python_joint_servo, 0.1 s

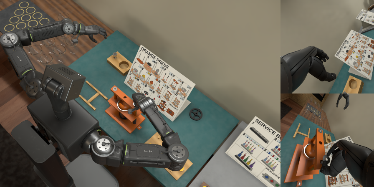R joints 83 55 -94 127 68 -43 19, 448 -71 247, 2 8 -100, 50 86 8, 11, tips 15 22 91, 14 54 93, 6 37 53, -8 36 47, -18 35 43. L joints 119 83 -117 109 112 -28 -22, 560 313 376, 35 -25 -90, -74 52 -43, 48, tips 12 -9 105, 17 -70 106, 3 -70 106, -11 -70 102, -23 -72 92. Torso joints 800. Base. Camera -141 -567 1622, 41 32 -85, 68 -73 5
right.servo_j([1.445, 0.956, -1.645, 2.217, 1.192, -0.758, 0.326])
right.gripper.move(0.011)
right.move_thumb(0.015, 0.022, 0.091)
right.move_index(0.014, 0.054, 0.093)
right.move_middle(0.006, 0.037, 0.053)
right.move_ring(-0.008, 0.036, 0.047)
right.move_little(-0.018, 0.035, 0.043)
left.servo_j([2.071, 1.451, -2.046, 1.898, 1.962, -0.496, -0.384])
left.gripper.move(0.048)
left.move_thumb(0.012, -0.009, 0.105)
left.move_index(0.017, -0.070, 0.106)
left.move_middle(0.003, -0.070, 0.106)
left.move_ring(-0.011, -0.070, 0.102)
left.move_little(-0.023, -0.072, 0.092)
torso.move(0.800)
base.move(0.000, 0.000, 0.000)

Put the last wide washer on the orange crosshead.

right.servo_j([1.439, 0.961, -1.647, 2.197, 1.250, -0.739, 0.290])
right.gripper.move(0.000)
right.move_thumb(0.015, 0.030, 0.087)
right.move_index(0.016, 0.042, 0.086)
left.servo_j([2.072, 1.451, -2.046, 1.898, 1.960, -0.497, -0.384])
left.move_thumb(0.013, -0.009, 0.105)
left.move_middle(0.003, -0.071, 0.106)
